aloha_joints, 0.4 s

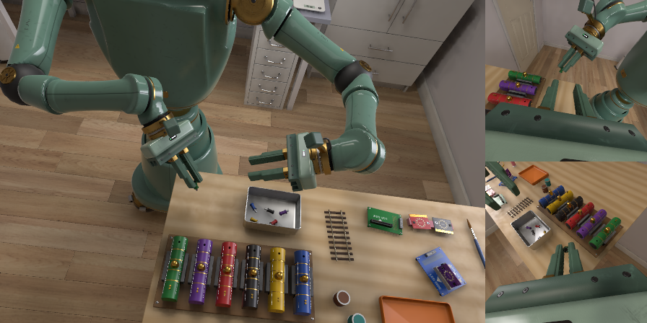R joints 73 2 -75 97 -163 78 10, 479 181 152, 45 60 -66, 84 -54 7, 10. L joints 40 67 -22 93 -77 97 -102, 459 308 210, 9 -90 -43, -100 -8 -3, 30. Torso joints 340. Camera 824 267 762, -56 2 -83, -13 98 11
[0.694, 1.165, -0.387, 1.620, -1.351, 1.688, -1.780, 0.27, 1.278, 0.033, -1.304, 1.690, -2.840, 1.359, 0.167, 0.09, 0.340]

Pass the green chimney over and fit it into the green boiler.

[0.736, 1.168, -0.391, 1.623, -1.368, 1.704, -1.756, 0.27, 1.481, 0.087, -1.452, 1.588, -2.628, 1.415, 0.315, 0.00, 0.340]
